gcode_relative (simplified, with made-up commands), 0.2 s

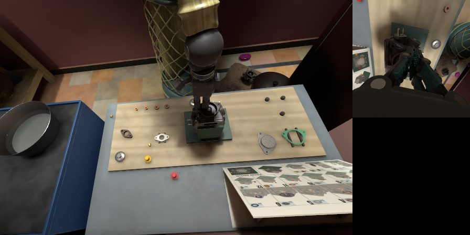R 596 -580 178, 0 1 -100, -63 78 0, 4. Camera 785 -843 670, -39 29 -87, 74 67 -10

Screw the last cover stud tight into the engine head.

G91 G1 X2.2 Y-4.3 Z-0.1 A0.0 B-0.1 C-24.2 S0.0
